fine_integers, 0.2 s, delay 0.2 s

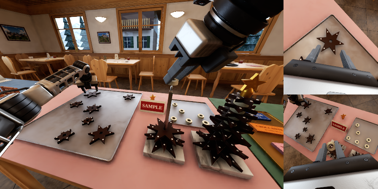R 380 -12 1060, 50 40 -77, 63 -77 0, 26. L 644 492 859, 45 31 -84, 57 -82 0, 65. Base. Camera 129 19 1131, 87 19 -45, 21 -98 0
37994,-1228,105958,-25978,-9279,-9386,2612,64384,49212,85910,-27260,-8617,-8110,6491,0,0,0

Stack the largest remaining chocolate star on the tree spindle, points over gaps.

38031,-1172,102703,-25986,-9283,-9380,44,65899,50436,82405,-27259,-8615,-8103,6491,8,2,0
